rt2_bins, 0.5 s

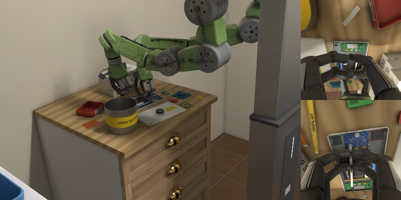R 521 77 910, 1 3 -100, -97 23 0, 0, tips 19 -8 130, 18 8 130, -18 8 130, -18 -7 131. L 521 215 971, -2 -13 -99, 99 -14 0, 0, tips 0 0 147, 18 -11 108, -18 -11 108, -18 11 108. Base. Camera -632 1231 1628, 63 -65 -41, -74 -67 -6

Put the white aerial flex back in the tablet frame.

0 130 136 128 128 129 143 254 128 128 128 128 128 128 128 128 128 128 128 128 128 128 128 128 128 128 255 128 128 128 128 128 128 128 128 128 128 128 128 128 128 128
